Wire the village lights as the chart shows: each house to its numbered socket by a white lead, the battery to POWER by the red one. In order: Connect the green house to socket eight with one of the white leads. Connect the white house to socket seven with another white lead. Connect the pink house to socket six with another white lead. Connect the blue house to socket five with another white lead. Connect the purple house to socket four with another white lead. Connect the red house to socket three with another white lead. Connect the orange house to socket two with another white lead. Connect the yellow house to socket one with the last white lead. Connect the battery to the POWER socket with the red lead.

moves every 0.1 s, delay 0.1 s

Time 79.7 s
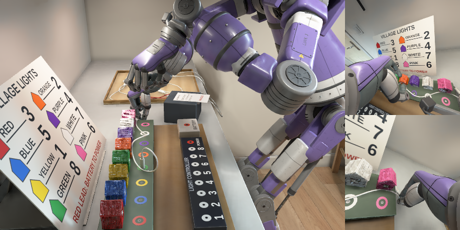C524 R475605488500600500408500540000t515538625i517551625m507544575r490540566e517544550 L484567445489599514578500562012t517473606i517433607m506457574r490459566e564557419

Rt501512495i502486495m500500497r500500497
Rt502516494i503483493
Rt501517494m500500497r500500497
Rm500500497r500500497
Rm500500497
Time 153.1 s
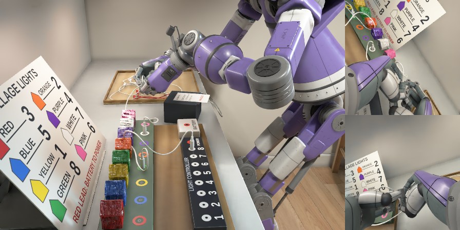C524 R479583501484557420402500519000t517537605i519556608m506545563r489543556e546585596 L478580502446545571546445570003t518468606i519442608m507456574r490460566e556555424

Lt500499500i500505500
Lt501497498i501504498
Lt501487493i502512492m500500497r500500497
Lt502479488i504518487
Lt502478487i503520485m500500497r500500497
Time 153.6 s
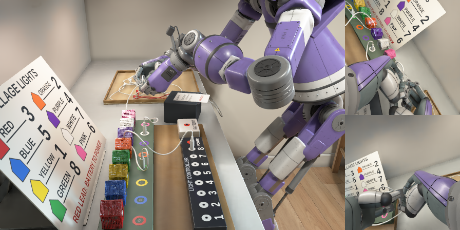C524 R479583501484557420402500519000t517537605i519556608m506545563r489543556e546585596 L478580502446545571546445570000t518466606i521445608m507456573r490460565e556555424

Lm500500497r500500497
Lm500500497r500500497
Lt504479487i504520485m500500497
Lm500500497r500500497
Li504520485
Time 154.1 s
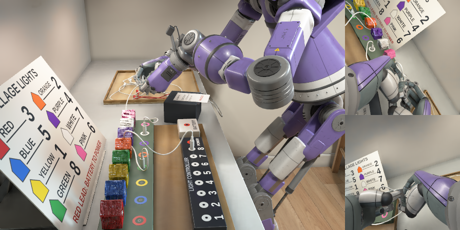C524 R479584501484557420402500519000t517537605i519555608m506545563r489543556e546585596 L478580502446545571546445570000t516465606i519445608m507456568r490460561e556555425

Lt504485492i503514490m500501500r500499500
Lt502496499i500501497m500501504r500500504e502505502
Lt502504501i499492499m500502505r500501506
Lt501506501i499491499r500500506
Lt501506501i499491500m500500502
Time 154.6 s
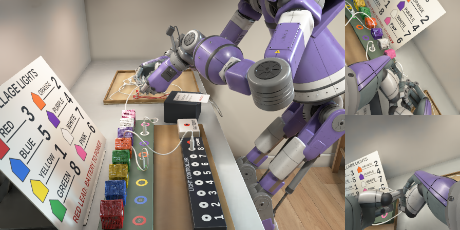C524 R479583501484557420402500520000t517537606i519556608m506545563r489543556e546585596 L478580502446545571546445570002t518466606i518441607m507458571r490460564e556557425

Lt500504500i499496500m500499502
Lt500501500m500498503
Li500501500
Lt500499500
Le502505502
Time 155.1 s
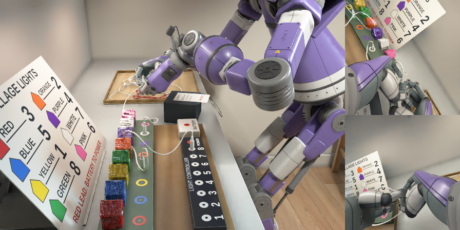C524 R479583501484557420402500519000t517537606i519556608m506545563r489543556e546585596 L478580502446545571546445570010t518471607i518435607m507456574r490459566e556557425

L500500499500499501500
L501501499
Rt504520488
hold
hold
Lt500496500i501505501
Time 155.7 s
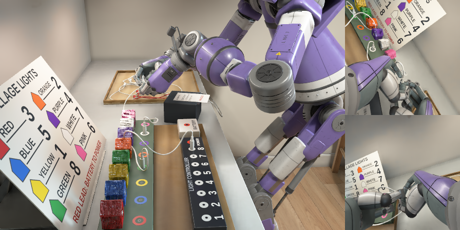C524 R479583501484557420402500519000t517537606i519556608m506545563r489543556e546585596 L478580501445545570545445570009t518470607i518436607m507456574r490459566e557558425

hold
Li501505500
Lt500501500i501506500
Lt500503500i500506500
Li500505500
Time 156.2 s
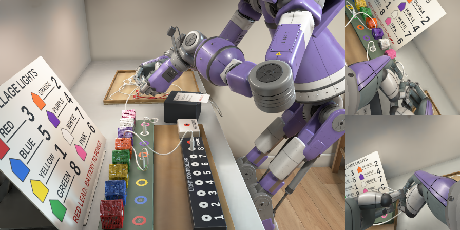C524 R479583501484558420402500519000t517537606i519556608m506545563r489543556e546585596 L478580501445545570545445570003t518468607i519443608m507456575r490459566e557558425

Lt500497498i500504498
Lt501487494i502510493m500500497r500500498
Lt502479489i504517487r500500497
Lt503478487i505519485m500500497
Li505520485m500500497r500500497
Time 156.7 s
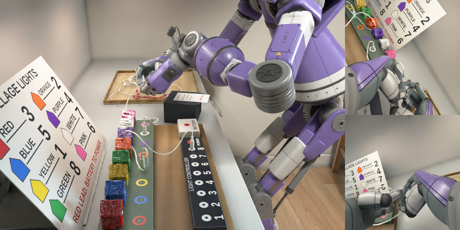C524 R479583501484557420402500519000t517537606i519556608m506545563r489543556e546585596 L478580501445545570545445570001t518466606i519445608m507456571r490459563e557558425

Lt503478487m500500497r500500497
Lm500500497
Lt503478486i505521484m500500497r500500497
hold
Rt502510494i502489493 Lm500500497r500499497
Rt500500499i500499500
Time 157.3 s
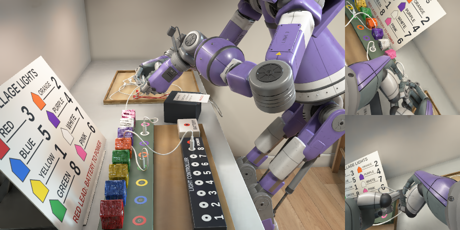C524 R479583501484557420402500519000t517537606i519556608m506545563r489543556e546585596 L478580501445545570545445570001t518466607i519445609m507456567r490459559e557558425

Rt500499500i500501500 Lm500500497r500499498
Rt500499500i500501500
Rt500498500i500502499 Lm500499498r500499498
Rt500497500i500502499
Rt500491501i499510499m500499504r500499504
Rt499486500i498516499m500499506r500499505
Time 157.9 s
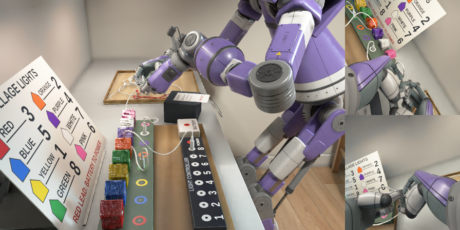C524 R479583501484557420402500519003t517534606i519559608m506545563r489543556e546585596 L478580501445545570545445570001t518466607i519445609m507455563r490458556e557558425

Rt498484502i498518500r501499505
Rt497486506i497515504m500500506r501499505
Rt499491504m500500506r501499505
Rr500499504
Ri500501501
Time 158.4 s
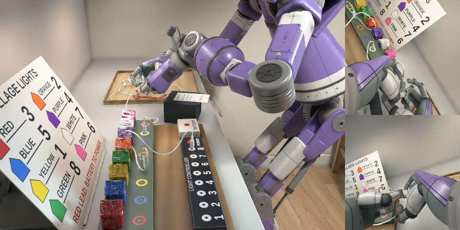C524 R479583501484557420402500519033t515514611i515580611m506544571r490541563e546585596 L478580502445545570545445570001t518466607i519445609m507455563r490457556e557558425

hold
hold
Rr500500501 L500499500
hold
R500499500
R501495509 L500499490500501500500
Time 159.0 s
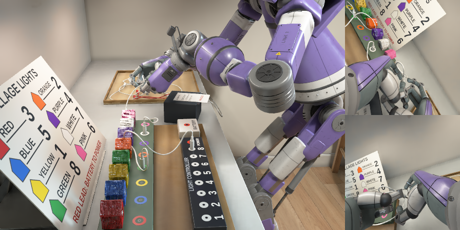C524 R479583501484557420402500519035t515512610i515581612m506544574r490541566e546585596 L478580502445545570545445570001t518466607i519445609m507455563r490457556e557558425

R504486525500500499500 L499497472
R502485543503501495500e496487535 L506497455501505501500
R495493554509502488500e487478538 L520499448503510503500
R488501559514504482500e481472534 L531501446504511505500
R485504561517507480500e479471527 L535501444503509507500
